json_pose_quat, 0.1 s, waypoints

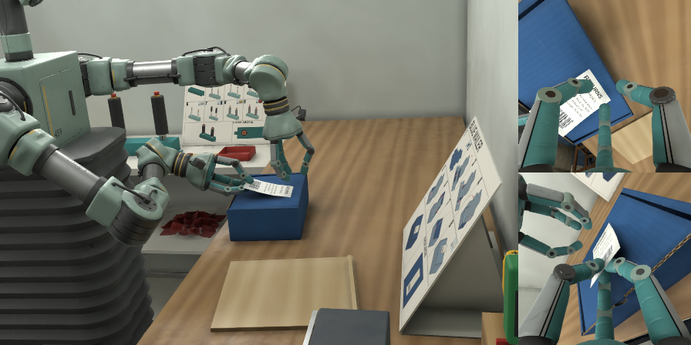R 514 61 106, 94 1 -34, -34 -1 -94, 0, tips 0 -8 146, 6 3 146, -5 3 146. L 625 67 130, 15 0 -99, 99 0 15, 36, tips 0 26 147, 23 -13 146, -22 -13 147. Base. Camera 791 -1328 583, -17 94 -30, 99 14 -9
{"right": {"position": [0.514, 0.061, 0.106], "rotation": [0.410, -0.582, 0.574, -0.405], "gripper": 0.000, "thumb": [0.000, -0.008, 0.146], "index": [0.006, 0.003, 0.146], "middle": [-0.005, 0.003, 0.146]}, "left": {"position": [0.625, 0.067, 0.130], "rotation": [0.054, 0.704, 0.706, 0.055], "gripper": 0.036, "thumb": [0.000, 0.026, 0.147], "index": [0.023, -0.013, 0.146], "middle": [-0.022, -0.013, 0.147]}, "base": [0.000, 0.000, 0.000]}

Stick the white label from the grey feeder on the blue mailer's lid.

{"right": {"position": [0.513, 0.061, 0.100], "rotation": [0.382, -0.601, 0.592, -0.377], "gripper": 0.009, "thumb": [0.000, 0.008, 0.137], "index": [-0.012, -0.007, 0.132], "middle": [0.013, -0.008, 0.132]}, "left": {"position": [0.625, 0.061, 0.097], "rotation": [0.056, 0.706, 0.704, 0.054], "index": [0.023, -0.014, 0.147], "middle": [-0.023, -0.013, 0.147]}}
